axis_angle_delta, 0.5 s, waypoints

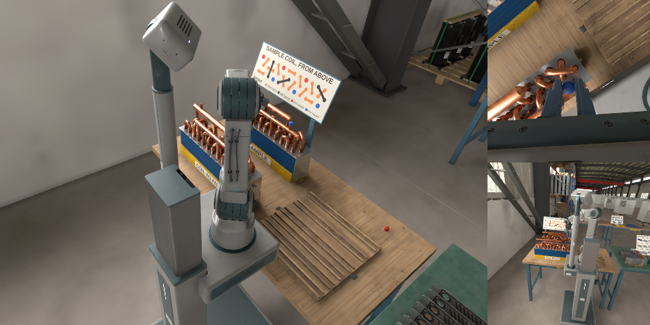R 278 210 321, 22 -14 -96, -50 -87 1, 17. Base. Camera -426 -605 1097, 50 59 -64, 79 -61 6

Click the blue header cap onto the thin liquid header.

position: -2.8 4.1 -1.0; rotation: -0.03 0.15 0.99 0.4; gripper: 0.0
base: 0.0 0.0 0.0
